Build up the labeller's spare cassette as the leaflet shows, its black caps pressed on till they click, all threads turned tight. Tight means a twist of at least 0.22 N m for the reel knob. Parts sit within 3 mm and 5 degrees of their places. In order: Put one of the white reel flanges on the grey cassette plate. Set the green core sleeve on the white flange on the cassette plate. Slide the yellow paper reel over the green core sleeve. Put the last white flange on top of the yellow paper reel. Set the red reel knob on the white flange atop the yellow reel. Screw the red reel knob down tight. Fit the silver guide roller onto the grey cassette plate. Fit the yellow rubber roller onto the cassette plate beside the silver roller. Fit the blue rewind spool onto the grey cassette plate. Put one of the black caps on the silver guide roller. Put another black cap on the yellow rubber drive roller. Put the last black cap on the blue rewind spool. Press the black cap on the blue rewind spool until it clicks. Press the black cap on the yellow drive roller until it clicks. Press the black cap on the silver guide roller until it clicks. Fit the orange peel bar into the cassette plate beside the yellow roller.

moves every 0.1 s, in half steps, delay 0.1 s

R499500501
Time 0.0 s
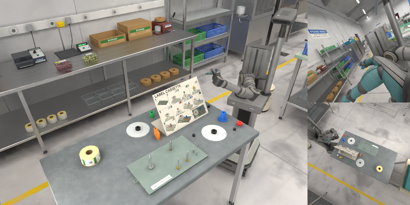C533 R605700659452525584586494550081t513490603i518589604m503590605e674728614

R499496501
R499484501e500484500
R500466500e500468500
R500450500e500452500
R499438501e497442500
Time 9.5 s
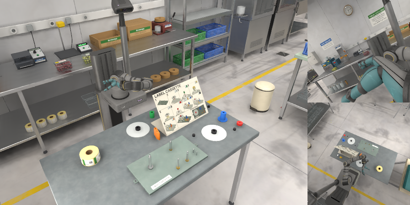C533 R411672563405525480478494597081t513490603i518589604m503590605e474700616

B513433498
B513435498
B513438498
B512442499
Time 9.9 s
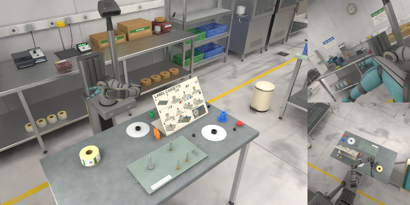C533 R390672541405525480478494597081t513490603i518589604m503590605e454700593

B511445499
B511449499
B510453499
B509457499
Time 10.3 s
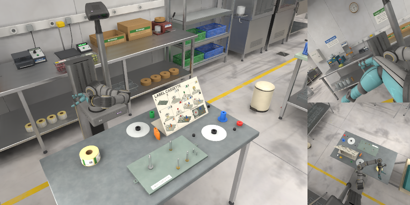C533 R373672522405525481479494598081t513490603i518589604m503590605e438700575

B508461499
B507466499
B506471499
B505476499
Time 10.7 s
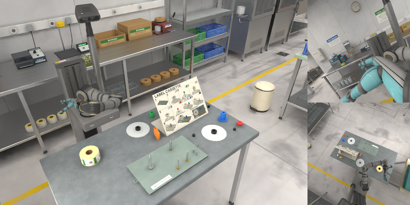C533 R361672509405525481479494598081t513490603i518589604m503590605e426700562

B504481499
B503486500
B502492500
hold
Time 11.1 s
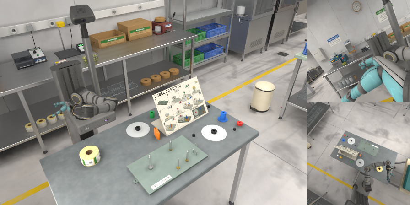C533 R355672503405525481479494598081t513490603i518589604m503590605e420700555

hold
hold
hold
hold
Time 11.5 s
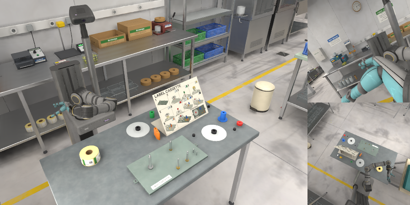C533 R355672503405525481479494598081t513490603i518589604m503590605e419700554

Re503482506
Re506454517
Re506428528
Re502416535
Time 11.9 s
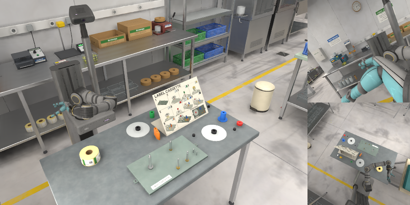C533 R355672503405525482479494598081t513490603i518589604m503590605e420697555

Re494410530
Re485410527
Re477410522
Re469412518
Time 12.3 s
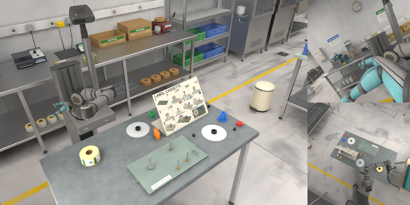C533 R355672503405525481479494598081t513490603i518589604m503590605e419682561

Re468424514
hold
hold
hold
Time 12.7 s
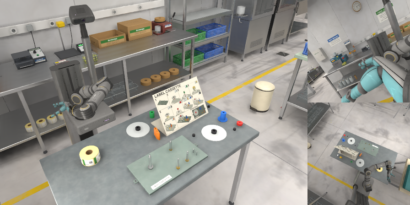C533 R355672503405525481479494598081t513490603i518589604m503590605e414669563

hold
R507504493501492499500
R518512487501482496500t500501500e516516521
R536522476504464493500t500505501i500497501m500498500e529528539
R550530467505448491500t500502501i500498501e538538558
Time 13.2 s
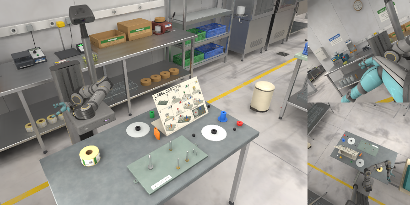C533 R356673502406526478475494597081t513490603i518589604m503590605e415669564

R563538463507436490500e540542571
R570540461508430488500i500499500m500498500e538544580
R577542462510428490500e525528584
R580542465510428490500t500501500i500499500m500498500e511506587
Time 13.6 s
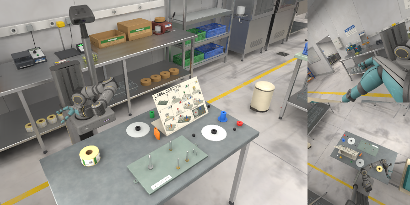C533 R367679495421532449444493582081t513492604i518586605m503588605e422676575

R581544469512428490500
R583546474514428491500t500502500m500498500
R587548478515428492500t500505501
R590550483514428494500t500510502i500499500m500497500
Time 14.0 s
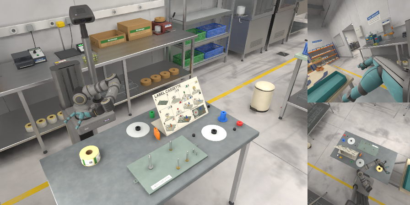C533 R382687488451541423414492551078t513493604i518582606m503586605e422676590

R595550490515428495500t500501500i500501499m500498500
R598552496517428497500t500506501
R603554504520428499500t500498499i500507498m500498500
R606556513521428501500t500500499i500504498m500497500
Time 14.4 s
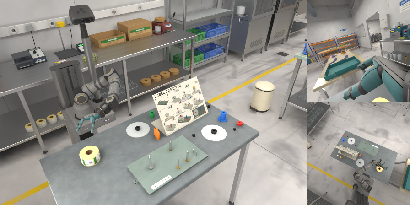C533 R399696486488549414401492509070t513499605i517579607m503583605e419672602

R610558524520430502500i500503498
R610560535520434502500t500501500i500502499m500497500
R607560546520438505500i500503498
R603562557520442508500t500502500i501501498m500497500e464468524
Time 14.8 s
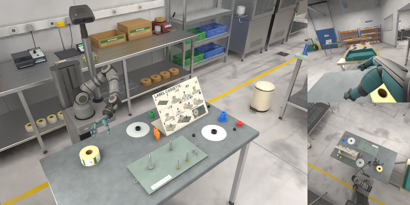C533 R419707490522559423406492467068t513499604i517579607m503580605e413667610

R598562568519446509500t500503500i500503499m500499500
R593562577519452509500t500513500i500498500m500496500
R584562585517458511500t500502500i500502499m500498500
R576560594517462511500t500501500i500499499m500497500
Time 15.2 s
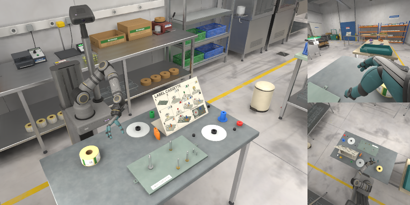C533 R438718502542569440422493438063t513503605i517581606m504578605e407663614

R567560601517468514500
R558560607517472514500t500500499i500497500m500497500
R548560612517476514500t500501500i500496500
R540560618516480512500t500502500i500496500m500497500
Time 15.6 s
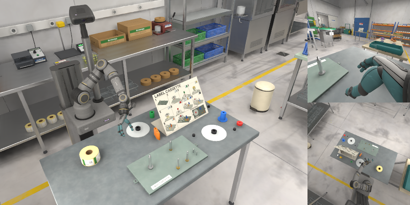C533 R450729520547577457437494422059t513505605i517579605m504575605e403662619

R529560621515482514500i500496500e472496526
R520556615515486514500i500496500m500499500e475496521
R512538580t500505500i500498500m500499500e483486500
R504520540506496505500t499500500e492478482
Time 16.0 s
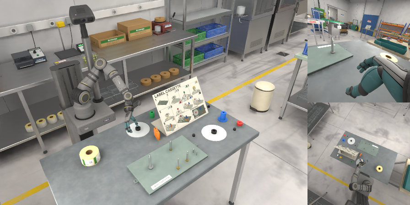C533 R457740541544584469447497415054t513507605i517574606m504572605e399662624

Rt500499500i500499500e498470468
R500508514503498503500t500498500e498472470
R500524550506496505500e493484487
R499538582509494508500
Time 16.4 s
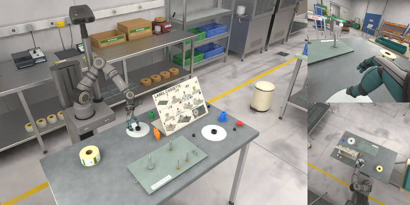C533 R457743547543586472448498414052t513507605i517573606m504572605e397658621

R497548593510494510500
R494544579510494510500e497504509
R493536554
R497524530504498504500
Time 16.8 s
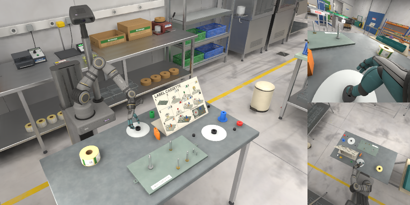C533 R457750561539589477451499413052t513507605i517572606m504572605e396658622

hold
R499504504
R499500499
hold
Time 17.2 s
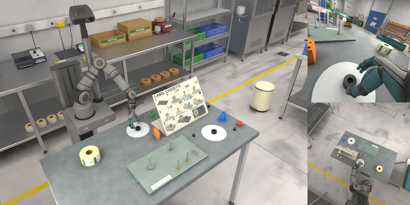C533 R456753566538590479452500412052t513507605i517572606m504572605e396659623

hold
hold
hold
R498498496
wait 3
R503504497
R504512496
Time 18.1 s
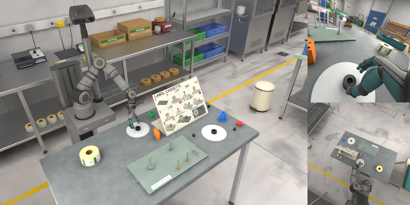C533 R456753565538590479452500412052t513507605i517572606m504572605e396659623

R508522494
R511530494
R511528494
R510522495
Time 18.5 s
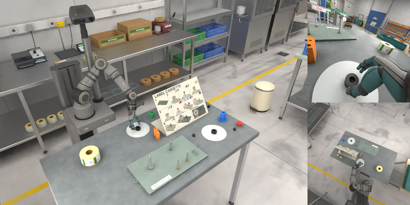C533 R458756565538590479452500412052t513507605i517572606m504572605e399661623

hold
hold
hold
Rt500502500i500498500m500497500
Rt500508500i500492500m500492500
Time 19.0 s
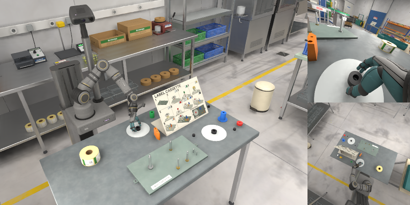C533 R459759565537590479452500412052t513507605i517572606m504572605e401664623

Rt500512500i500489500m500488500
Rt500511500i500489500m500490500
Rt500504500i500498500m500499500
Rt501508498i500496499m500499499
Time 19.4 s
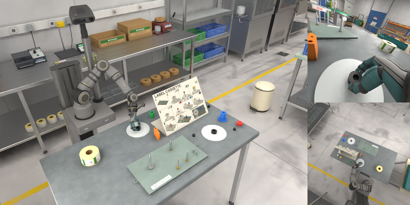C533 R459759565537590479452500412033t513516605i517562606m504561605e401664623

Rt501510498i500495499m500498499
R500494497
R500482497t500510498i500492498m500494499
R499462499
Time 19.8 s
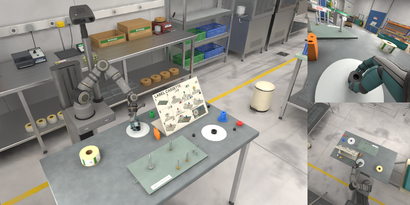C533 R459759565538590479452500412031t513518604i517562605m504562605e401664623

R497446497
R497444497t501511498
R500452497t501513497i500493499
R500470497t501515497i500492499m500495499
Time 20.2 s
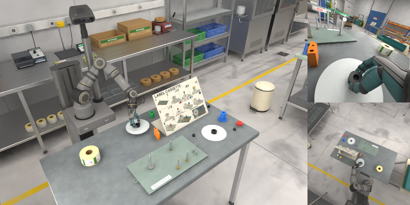C533 R459750564538590479452500412031t512517604i517561605m504561605e397659622

Rt502517496i500491498
Ri500490498m500494499
Rt502516496m500494498
hold
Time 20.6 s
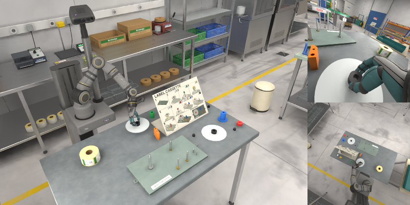C533 R459748564537590479452500412030t513518604i518561605m504561605e396657621

R500496497
R503486489500498500500
R506470473500494500500
R513452443501488501500
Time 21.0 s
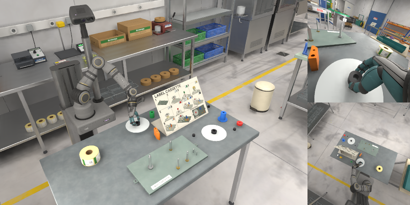C533 R459747564538590479453500412030t513518604i518561605m504561605e395656621

R520442415501484501500
R527440387500478500500
R533446372500474500500
R534452362500472500500
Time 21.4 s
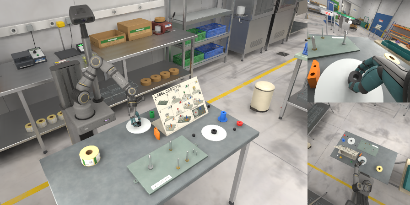C533 R463737549539591484462500408030t513518604i518561605m504561605e395652613

R536456358500472500500
R534456356500470500500
R534456356500470500500
R534454356500470500500
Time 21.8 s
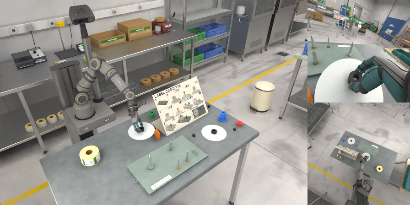C533 R469730525540591491478500402030t513518604i518561605m504561605e400649599

R536456355500470500500
R536460355499470499500
R537466353499472499500
R536480358500472500500
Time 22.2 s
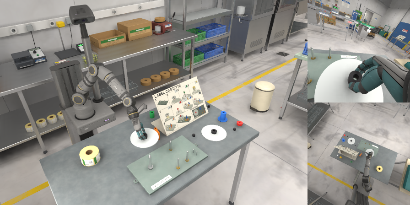C533 R476723501540592498496500400030t513518604i518561605m504561605e402650579

R534492365501472499500
R526510385501476499500
R520524409500482497500
R514538442500488497500
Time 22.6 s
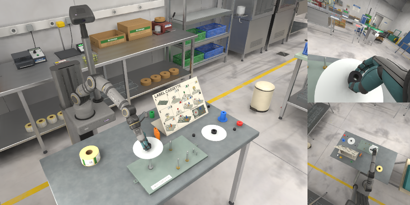C533 R481723479539592505511500401030t513518604i518561605m504561605e403659558

R509544470
R504540487
R501528496
R499516499
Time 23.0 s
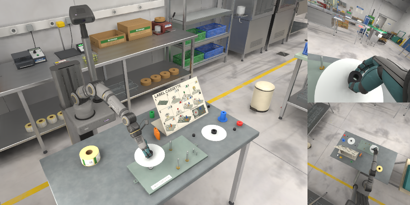C533 R483730473540592506515500401030t513518604i518561605m504561605e404666550

hold
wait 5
R499498501
hold
hold
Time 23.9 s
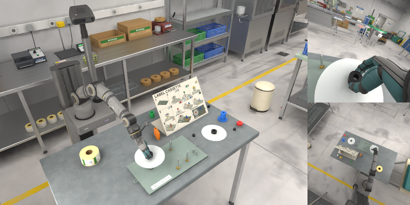C533 R483731474540591506515500401030t513518604i518561605m504561605e405667550

R497496500
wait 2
R499500499
R499504499
R499510499
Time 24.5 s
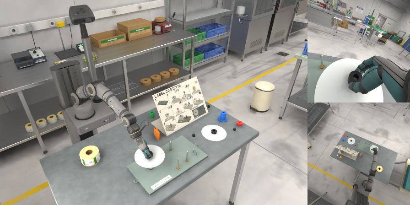C533 R483731474540591506515500401030t513518604i518561605m504561605e405667550

R497514500
R497520500
R497526500
R499534499
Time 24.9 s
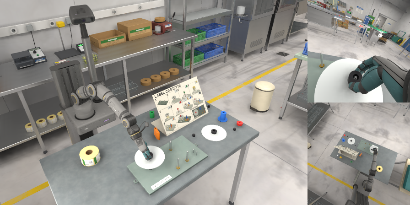C533 R483734474540591506515500401030t513518604i518561605m504561605e405668550

R499542499
R497548500
R497550500
R497548500
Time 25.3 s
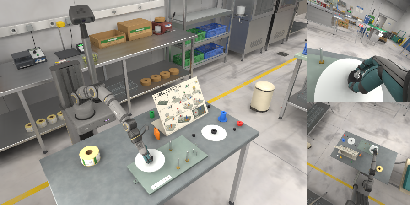C533 R483741474540591506515500401030t513518604i518561605m504561605e406671549

R499548499
R497544500
R499538499
R497526500500500497500t500515496m500494498
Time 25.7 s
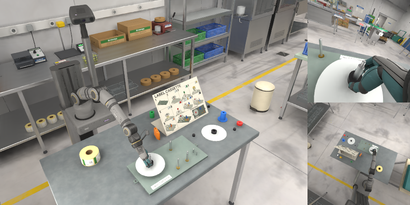C533 R482749474540591506515500401030t514518604i518561605m504561605e408675548

R499514499
hold
hold
hold
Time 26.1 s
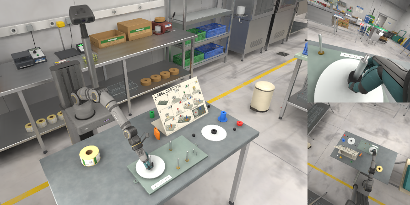C533 R483753474541591506515500401030t513518604i518561605m504560605e409676548

R497500500t500512498i499493499m500495499
Rt500504500i500498500m500498500
Rt500499500i500501500m500501500
Rt500499500i500501500m500501500
Rt500498500i500502500m500502500
Rt500498500i500502500m500503500
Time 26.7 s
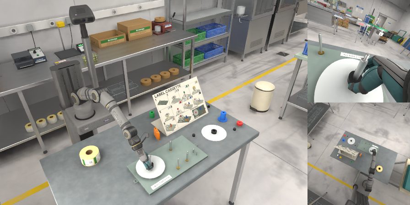C533 R482753474541591506515500401034t513516604i518563605m504562605e409676548

Rt500494500i500506500m500506500
R500498500t500495500m500507500
Rm500507500
hold
Rm500501500
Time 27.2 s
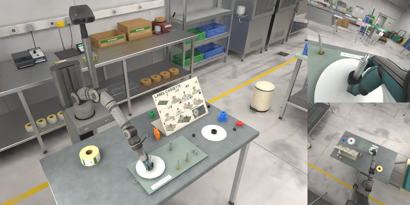C533 R482753474541591506515500401045t513511605i518568606m504569605e409676548

Rm500499500
Rm500498500
R497496500
R496492499
R489478497
R479460499
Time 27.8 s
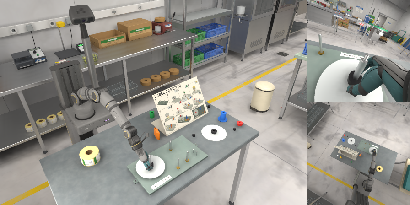C533 R482753474541591506515500401046t513510604i518568605m504569605e408676548

R463434504501500499500
R445420514501500496500
R426424529501500490500
R416442548502502486500t500499500i500501500m500501500
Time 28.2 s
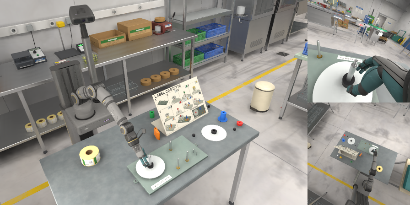C533 R477743474542591506515500401046t513510604i518568605m504569605e404667549

R428470573504502479500
R456492596505502474500
R489508619506504470500i500501500
R514514634505504469500t500499500i500501500m500501500
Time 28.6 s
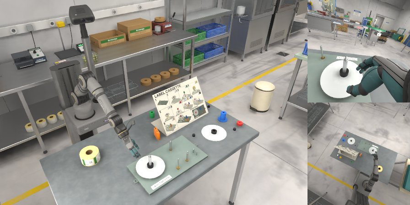C533 R466736486552585507514499401047t513509604i518569605m504570605e392652555

R525514642505504472500
R524514644505504474500t500499500i500501500
R520514645504504479500t500499500
R513514647502504483500t500499500i500501500m500501500
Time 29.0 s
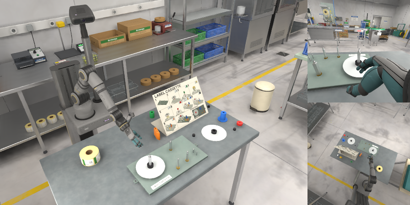C533 R469738510566574507511500401049t513509604i518570605m504570605e392647565

R506512648501504487500t500499500
R500510649501504490500t500499500i500501500
R493512647t500499500
R487510647501504499500t500499500i500501500m500501500
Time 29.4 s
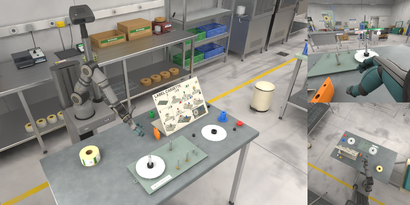C533 R471740535573568506508500400050t513508604i518571605m504571605e393645575

R483510646t500499500
R483510646500504503500t500499500i500501500
R489510646500504506500t500499500
R494510646500504508500t500499500i500501500m500501500e513508556
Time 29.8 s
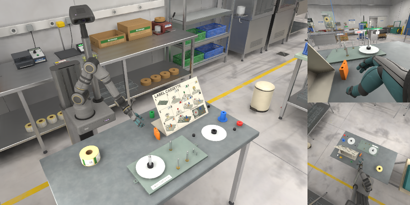C533 R469742561574567504506500400052t513507604i518572605m504572605e393644584

R508510643500504511500
R521510635500504511500
R532512618500504511500
R535514597502502510500
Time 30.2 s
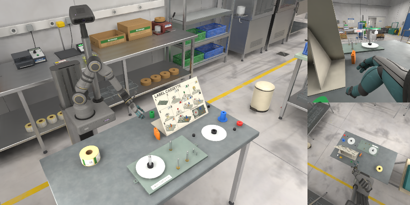C533 R470744586570571502504499400053t513507604i518572606m504572605e397646593

R529514569502502507500
R521512542502500504500
R510506521
R504502507
